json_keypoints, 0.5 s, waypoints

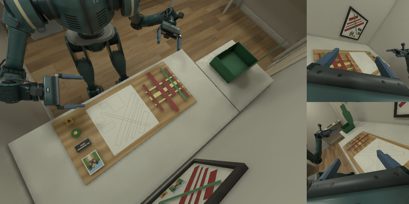R 443 -125 242, 13 92 -37, 95 -22 -21, 110. L 316 357 240, 89 -45 -7, -42 -87 26, 110. Base. Camera 753 -11 802, -27 26 -93, 39 91 15
{"right": {"points": [427.2, -235.6, 286.7, 380.5, -111.3, 255.3, 504.6, -139.4, 228.6]}, "left": {"points": [208.8, 411.3, 248.6, 288.1, 300.5, 256.9, 343.0, 413.6, 223.5]}, "base": [0.0, 0.0, 0.000]}

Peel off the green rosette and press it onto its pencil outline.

{"right": {"points": [454.0, -197.9, 268.1, 426.2, -79.3, 206.6, 537.5, -139.6, 177.3]}, "left": {"points": [208.9, 411.3, 248.9, 288.1, 300.5, 257.3, 343.0, 413.5, 223.9]}, "base": [0.4, 0.5, -0.001]}
